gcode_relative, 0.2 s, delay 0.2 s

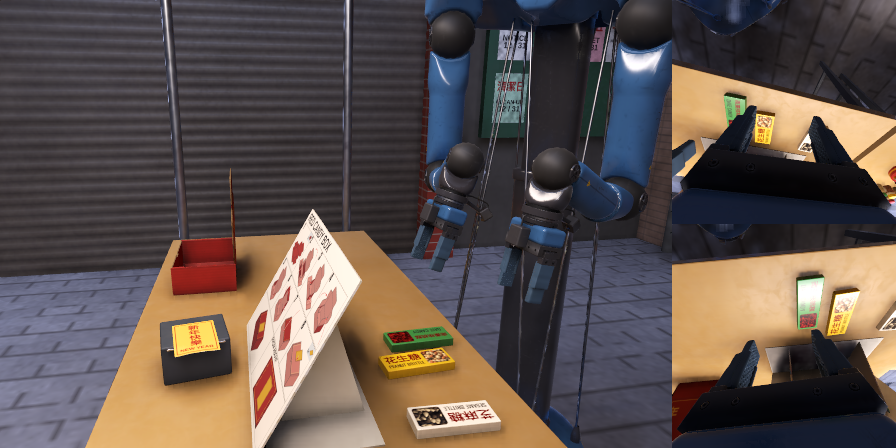R 392 -82 161, 29 -18 -94, 54 84 0, 74. L 423 128 160, 17 -12 -98, 57 82 0, 74. Base. Camera 1282 397 502, -75 -61 -26, -64 77 1

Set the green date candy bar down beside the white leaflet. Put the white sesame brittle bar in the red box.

M100 (base) 2.5 1.0 -0.1
